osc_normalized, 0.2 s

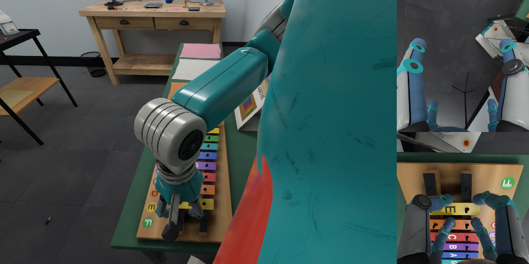R 224 -191 57, 0 -1 -100, 96 -29 0, 42, tips 0 -29 123, 29 0 122, 0 27 122, -27 0 122. L 485 271 508, 0 -1 -100, 0 -100 1, 126, tips 0 73 123, 73 0 123, 0 -73 123, -73 0 123. Base. Head -60 45. Camera 116 -70 424, 35 -61 -71, -87 -50 0

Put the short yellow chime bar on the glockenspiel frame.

[0.000, -0.002, 0.056, 0.000, 0.000, 0.000, 0.28, 0.000, 0.000, 0.000, 0.000, 0.000, 0.000, 0.000, 0.000, 0.000, 0.000, 0.000, 0.000, 0.000, 0.000, 0.000, 0.000, 0.000, 0.000, -1.00, 0.000, 0.000, 0.000, 0.000, 0.000, 0.000, 0.000, 0.000, 0.000, 0.000, 0.000, 0.000, 0.000, 0.000, 0.000, 0.000, 0.000]
